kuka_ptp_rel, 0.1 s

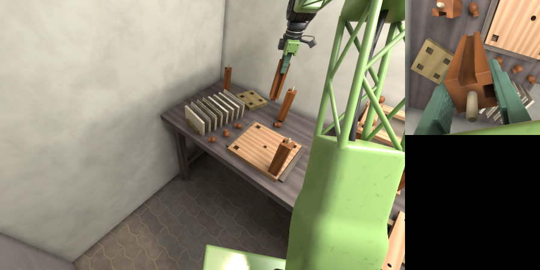R joints 1 30 89 0 60 91, 876 -14 326, 1 -1 -100, -100 4 -1, 41. Torso joints 560. Base. Camera 20 208 723, 69 12 -71, 17 -99 0

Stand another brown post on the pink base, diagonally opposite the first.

PTP_REL {A1 -0.53, A2 -0.34, A3 2.27, A4 -0.11, A5 -1.98, A6 4.76}
GRIP(26.8)
